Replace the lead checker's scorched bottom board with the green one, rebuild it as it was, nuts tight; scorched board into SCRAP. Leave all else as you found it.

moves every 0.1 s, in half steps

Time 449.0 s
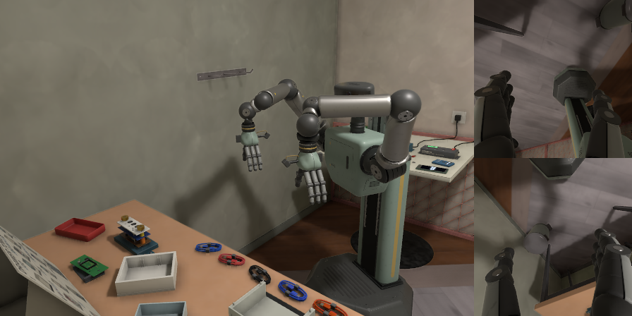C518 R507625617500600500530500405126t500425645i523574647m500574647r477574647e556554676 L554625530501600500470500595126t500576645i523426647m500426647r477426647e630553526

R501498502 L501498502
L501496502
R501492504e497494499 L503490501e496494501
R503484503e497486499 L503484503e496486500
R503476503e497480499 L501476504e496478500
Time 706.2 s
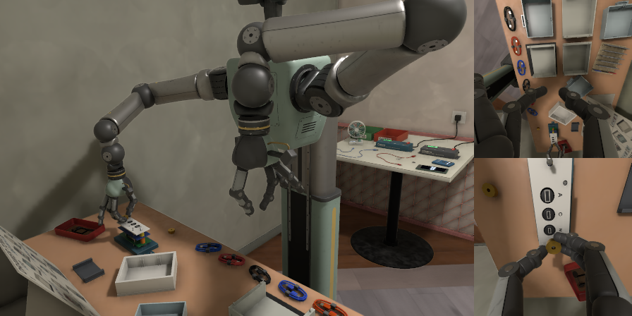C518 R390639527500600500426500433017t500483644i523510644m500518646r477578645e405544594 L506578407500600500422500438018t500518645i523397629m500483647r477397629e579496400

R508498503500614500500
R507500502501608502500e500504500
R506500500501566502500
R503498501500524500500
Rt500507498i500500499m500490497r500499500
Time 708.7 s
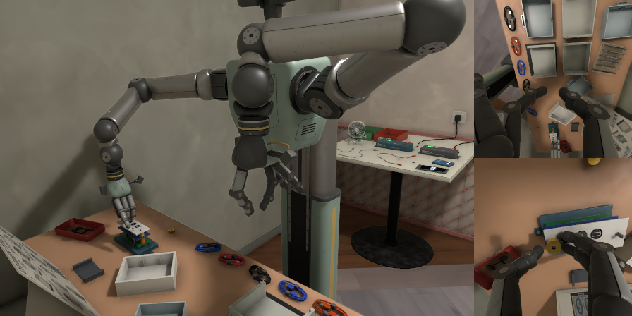C518 R389639525500600500574500433031t500475645i523523646m500524647r477601631e403537591 L506578407500600500422500438018t500518645i523397629m500483647r477397629e579497401

R507498495500384500500
R506498498500384500500e497484486
R506498500499386498500
R509500501499386498500
R508500503500386500500
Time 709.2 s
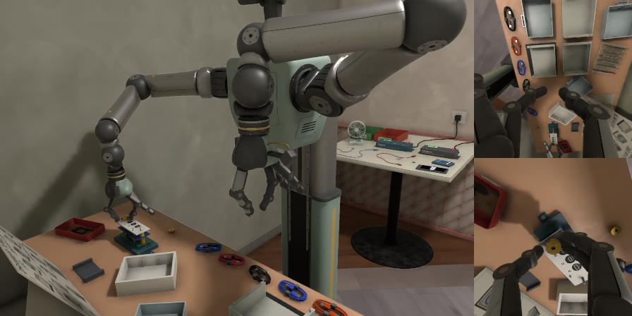C518 R391639524500600500594500535031t500475645i523523646m500524647r477601631e402534589 L506579407500600500422500438018t500518645i523397629m500483647r477397629e579496400

R505496502498386501500
R506498504499386498500
R507498506499384498500
R504498505499384498500
R505500507500384500500
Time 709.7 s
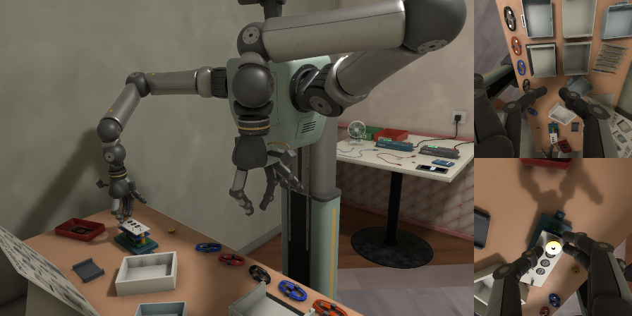C518 R392639525501600500523500597031t500475645i523523646m500524647r477601631e402532589 L506578407500600500422500438018t500518645i523397629m500483647r477397629e579496400

R503498507498386501500e500486496
R501498508499386498500e499482492
R500498506499384498500e499488496
R500500504499386498500
R498500505500384500500
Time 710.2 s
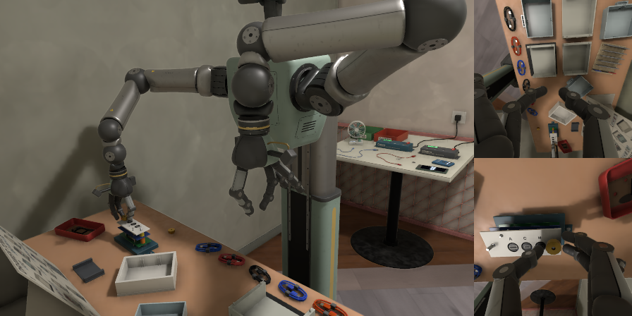C518 R392639527500600500418500558031t500475645i523523646m500524647r477601631e402528588 L506578407500600500422500438018t500518645i523397629m500483647r477397629e579495400

R496500506500392500500
R499498503498434501500
R501500504500476500500
R501498502500496500500
hold
Rt500501500i500499500m500498500r500502498
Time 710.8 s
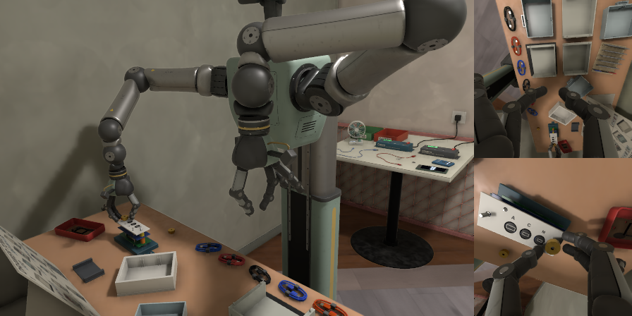C518 R391639527500600500402500520031t500475645i523523646m500524647r477601631e402527588 L506578407500600500422500438018t500518645i523397629m500483647r477397629e579496400

R503498501500502500500t500504500i500495500m500495500
R503498501500504500500t500508500i500492500m500491500
R503500501500506500500t500511500i500489500m500489500
R503500501500508500500t500501500i500499500m500498500r500502498
R503498501500512500500t500503499i500499499m500496498r500500499
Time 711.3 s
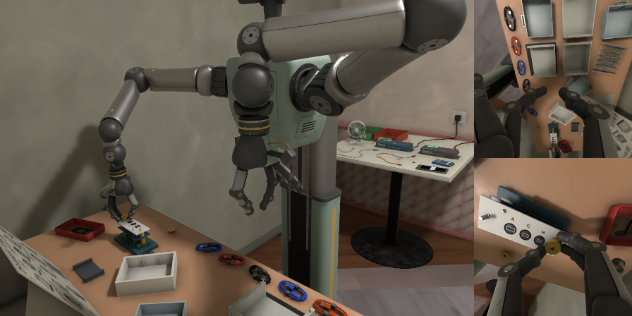C518 R391639527500600500403500525020t500481645i523515647m500518648r477600632e402527588 L506578407500600500422500438018t500518645i523397629m500483647r477397629e579496400

R503500501500520500500t500506497i500498498m500493496r500497502
R504500500500546500500t500508496i500496497m500492496r500495504
R506498498500574500500t500510496i500494498m500490496r500495504
R506498498501596502500t500509497m500489497r500496503
R505498496501608502500e499510498
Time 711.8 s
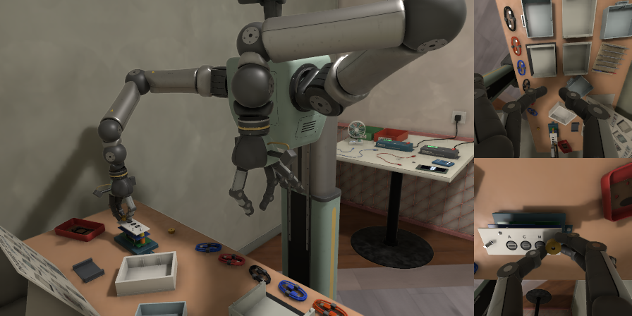C518 R392640527500600500429500570018t500482644i523511644m500518646r477592638e402530589 L506578407500600500422500438018t500518645i523397629m500483647r477397629e579496400

R502498495499614503500r500498501
R502498495501616502500r500498501
R500498496500616500500
R500498496501616502500r500496502e498512494
R499498496501616502500
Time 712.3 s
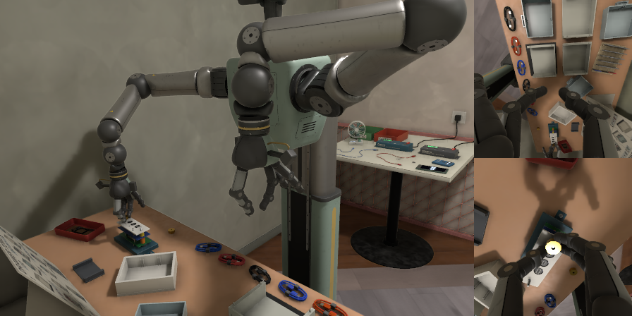C518 R392640525500600500528500596018t500482644i523510644m500518647r477588640e403533589 L506578407500600500422500438018t500518645i523397629m500483647r477397629e579496400

R499498496501616502500r500495503
R497498497501616502500r500495503e500510494
R496498500501616502500 Le496498500
R496498500499616503500e500510500
R496498501500614500500
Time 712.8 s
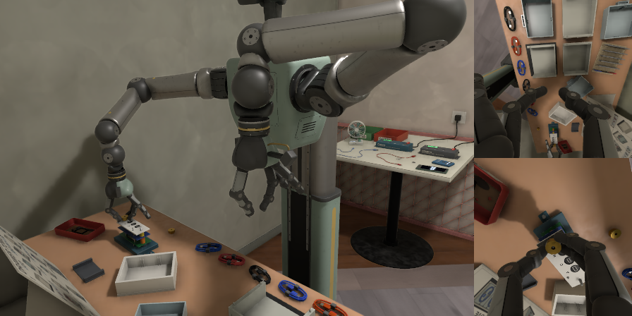C518 R391639524500600500598500520017t500483644i523510644m500518647r477582644e403537590 L507579407500600500422500438018t500518645i523397629m500483647r477397629e579496400

R497498503500616500500
R497498503501616502500
R498498505501616502500e500506500
R500498506501614502500i500497499
R500498506501614502500
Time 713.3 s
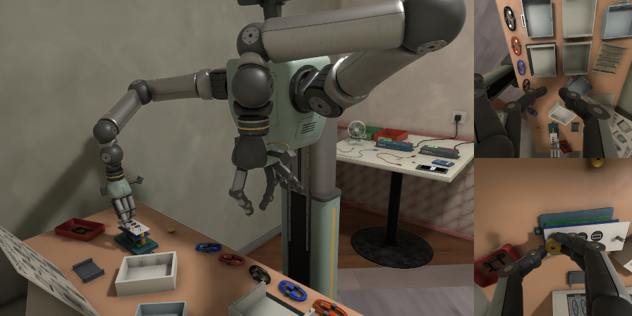C518 R389640525500600500563500422017t500482644i523510644m500517647r477581644e403540591 L506578407500600500422500438018t500518645i523397629m500483647r477397629e579496400

R500498506500614500500
R503498507500616500500
R505498507501616502500e502504506
R507498506501616502500
R506498504501614502500
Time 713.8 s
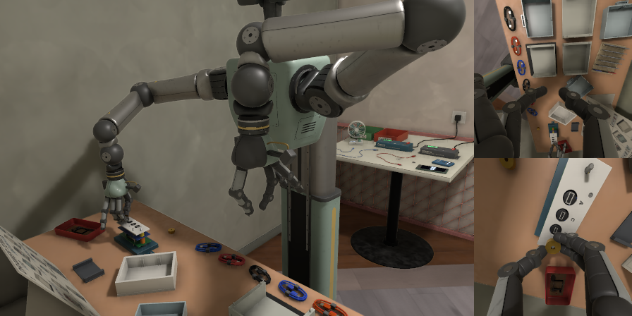C518 R389640527500600500461500408017t500482644i523510644m500517647r477581644e404542593 L506578407500600500422500438018t500518645i523397629m500483647r477397629e579496400

R508498503500614500500
R508498503500616500500
R509498501501616502500e501508497
R509498501501608502500e499500498
R506498500500568500500e499500498
